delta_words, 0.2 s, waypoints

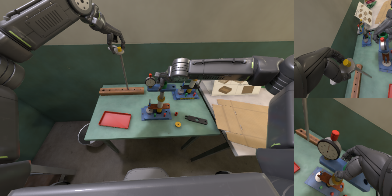R 67 388 407, -25 97 -4, -4 3 100, 35, tips 14 15 105, 18 62 105, 3 62 105, -10 62 102, -23 61 92. L -141 218 485, 0 100 -1, -68 0 -73, 35, tips 12 -15 104, 21 -62 105, 5 -62 105, -8 -36 47, -18 -35 43. Base. Head -3 50. Camera 688, 0 77 64, 100 0 0

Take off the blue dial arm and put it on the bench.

R up 11 tipaway 0 close 15t500533489i500482495m500490497r500495499l501498500 L up 2 near 1 close 15t504462485i497519494m499519492r500501500l500500500 B500500500 E500500
